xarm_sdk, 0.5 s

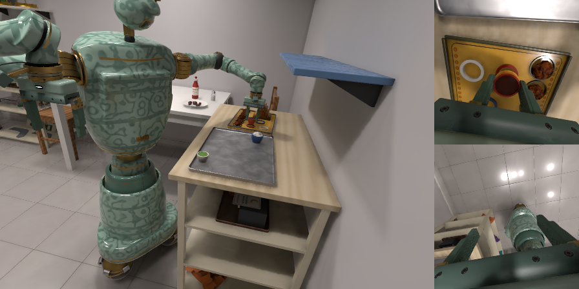R 362 -326 220, 0 0 -100, -82 -58 0, 110. L 322 576 54, 0 0 -100, -93 -38 0, 45. Base. Camera 991 -428 460, -60 66 -44, 71 70 8
right.set_servo_cartesian([362.5, -325.6, 220.2, 179.8, 0.1, -54.6])
right.set_gripper_position(850)
left.set_servo_cartesian([321.7, 576.1, 53.8, 179.8, 0.0, -67.9])
left.set_gripper_position(345)
base.move(0.0, 0.0, 0.0)

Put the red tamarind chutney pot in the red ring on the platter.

right.set_servo_cartesian([362.6, -325.7, 220.2, 179.8, 0.1, -54.6])
left.set_servo_cartesian([321.2, 575.8, 40.1, 179.8, -0.1, -67.9])
left.set_gripper_position(461)
base.move(0.0, 0.1, 0.0)
